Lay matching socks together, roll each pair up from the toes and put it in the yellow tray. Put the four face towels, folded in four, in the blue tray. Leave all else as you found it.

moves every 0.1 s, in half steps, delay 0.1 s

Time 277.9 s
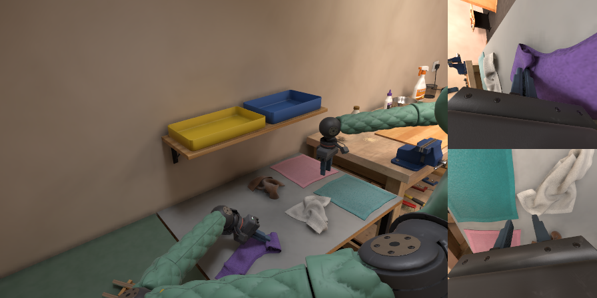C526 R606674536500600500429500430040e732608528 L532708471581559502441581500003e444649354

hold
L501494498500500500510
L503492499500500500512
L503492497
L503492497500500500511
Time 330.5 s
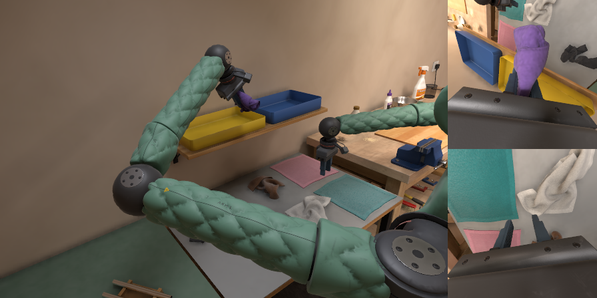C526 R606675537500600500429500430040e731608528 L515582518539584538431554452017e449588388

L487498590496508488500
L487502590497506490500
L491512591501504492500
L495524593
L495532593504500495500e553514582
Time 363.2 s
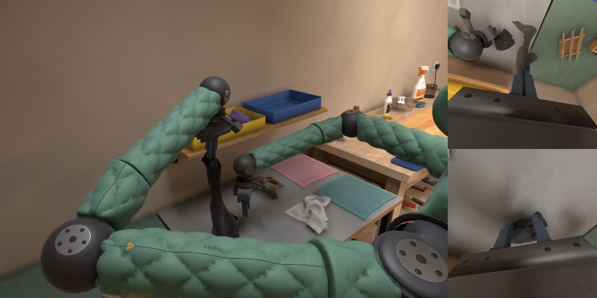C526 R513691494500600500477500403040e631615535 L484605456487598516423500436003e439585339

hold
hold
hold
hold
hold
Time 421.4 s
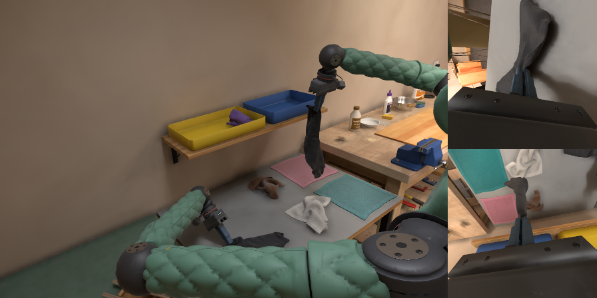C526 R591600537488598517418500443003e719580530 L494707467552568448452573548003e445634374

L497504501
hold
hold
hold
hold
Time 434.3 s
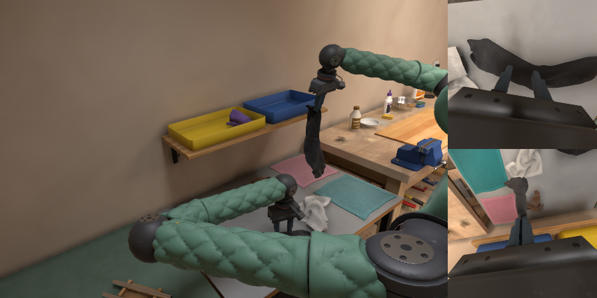C526 R591600537488598517418500443003e719580530 L544699468500600501405501469042e449626390

L415496459500480500500
L413494458500480500500
L415494459500480500500
L413494460499480502500e481490414
L414496461499480502500e487490421
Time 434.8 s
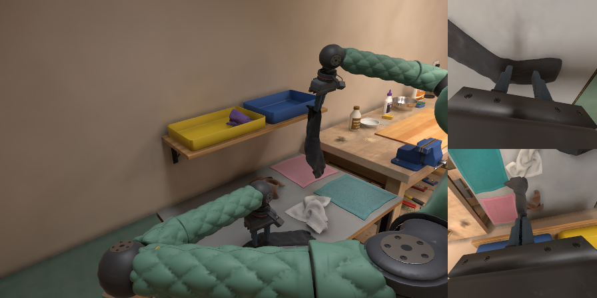C526 R591600537488598517418500443003e719580530 L521698458501600501412501452042e441623364

L414496461500480500500e488488417
L421496461500480500500
L451494476500488500500
R501496498 L483496489
hold
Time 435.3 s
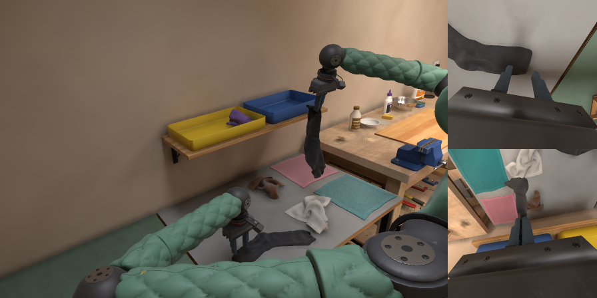C526 R591599536488598517418500443003e719580530 L503697450500600501420501440042e438620344

hold
hold
hold
L501498498
hold
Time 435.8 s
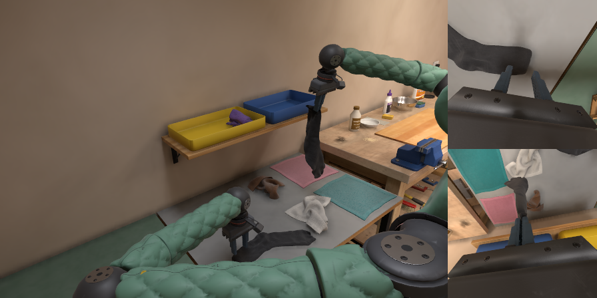C526 R591600537488598517418500443003e719580530 L503698450500600501420500440042e438620343

hold
hold
hold
hold
hold
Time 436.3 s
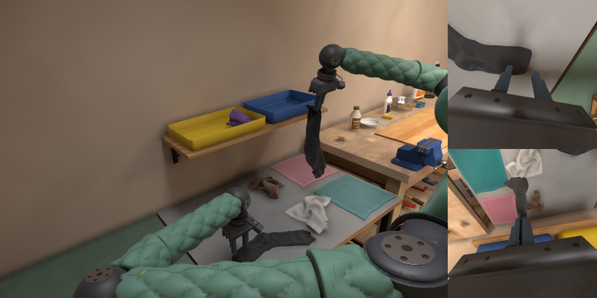C526 R591600537488598517418500443003e719580530 L503698450500600501420500440042e438620344

hold
hold
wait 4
L496510494506500491496
L489524491510500485493
L484532487514500482500
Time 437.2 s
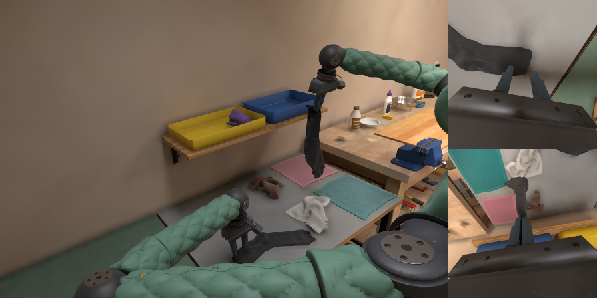C526 R591600537488598517418500443003e719580530 L502699449504600503420505440035e438621342

L486530488516500483500
L490528492
L497526497504500495500
L504522502501500498500
L502522501
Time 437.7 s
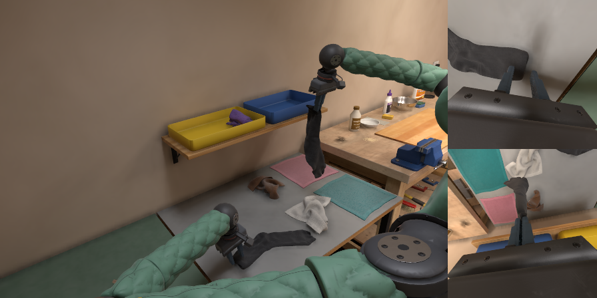C526 R591599536488598517418500443003e719580530 L500707448514598511421518441035e438625331

L503522499
L501520498500500500496
L503512499499500502500
L504504500499500502491
L506500502498500504500e498498521
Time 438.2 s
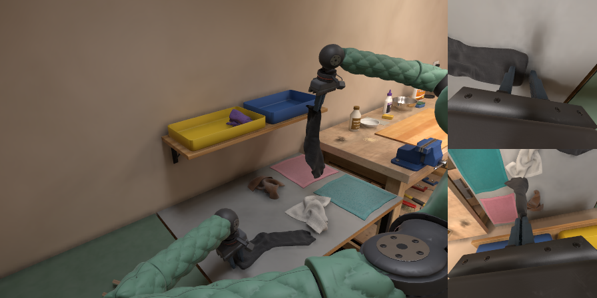C526 R591600536488598517418500443003e719580530 L500713448514599510421517441026e439628332

L506500502498500504496
L506498502
L504498502497500501495
L506498502497500503500
L506500502498500504496
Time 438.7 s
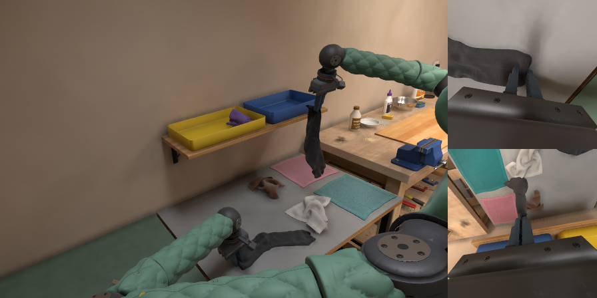C526 R591600537488598517418500443003e719580530 L501713449512599509421515441017e438628335

L506500502498500504500
L504500500498500504497
L504500502
L504502502499500502495
L506502502497500501495
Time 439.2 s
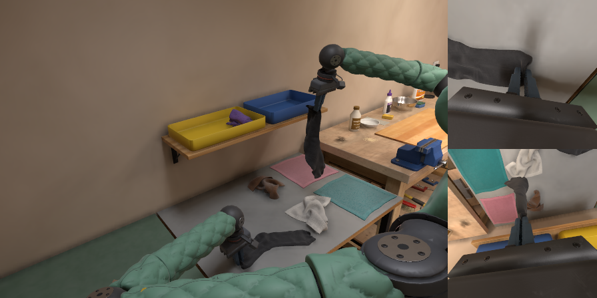C526 R591600537488598517418500443003e719580530 L502713450509599508420512441005e438628338

hold
hold
hold
L503500499502500501490
hold
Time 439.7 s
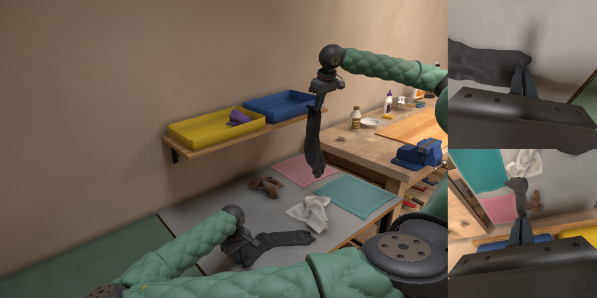C526 R591600537488598517418500443003e719580530 L503713450509599506420511441004e438628339

L501502498
hold
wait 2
L503488499493498508500
L503474499486496518500
L504468500485494522500
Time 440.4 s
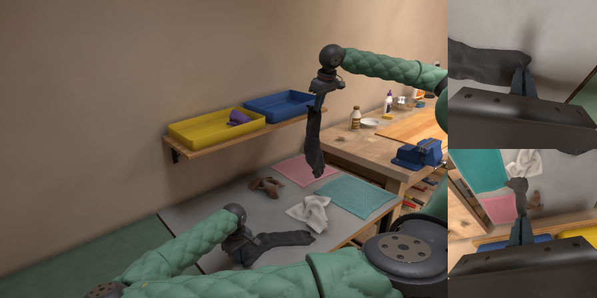C526 R591599536488598517418500443003e719580530 L503711450505600504421507440004e438627341

L506466502483494521500
L506468500480496522500e504478575
L506470502479496524500
L506472502479496524500
L506474502479494524500
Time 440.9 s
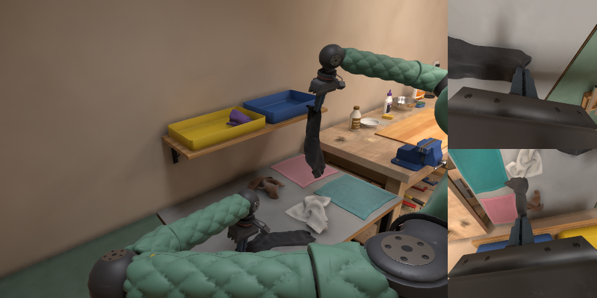C526 R591600537488598517418500443003e719580530 L504704451485598487425480437004e439622357

L505472504479494526500
L505474504479496524500
L504484500488498514500
L501492498
L499496497
